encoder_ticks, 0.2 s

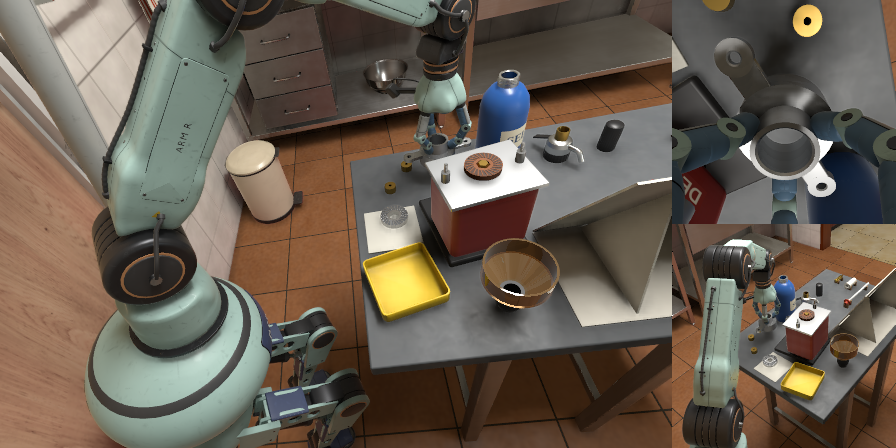R joints -9 26 84 -2 59 -6, 525 81 99, -2 0 -100, 96 27 -2, 37, tips 0 -26 146, 24 14 147, -22 13 146. Torso joints 143. Base. Camera 150 -438 583, 15 66 -73, 89 -41 -20
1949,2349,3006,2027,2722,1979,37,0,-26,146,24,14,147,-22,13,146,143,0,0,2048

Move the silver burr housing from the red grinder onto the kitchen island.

1947,2379,3027,2027,2669,1982,22,0,-7,138,-1,-2,133,1,-1,133,143,0,0,2048
